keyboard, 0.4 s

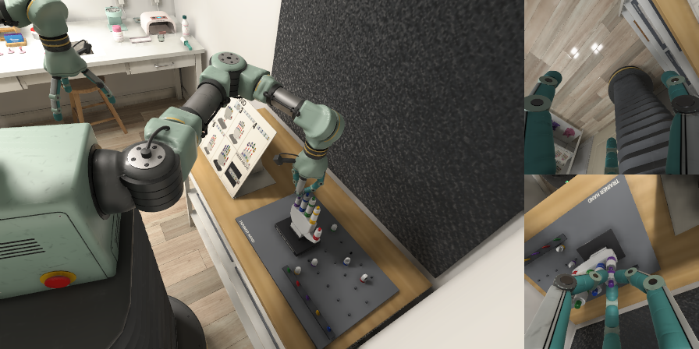R 184 618 549, -1 100 0, 47 0 88, 10, tips 0 -14 144, 11 6 144, -11 7 145. L -468 483 709, 0 100 0, 96 0 27, 142, tips 0 82 147, 71 -41 147, -71 -41 147. Base. Camera 820, 8 71 70, 99 -11 0

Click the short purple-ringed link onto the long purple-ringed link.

R> a1 z23 L> a1
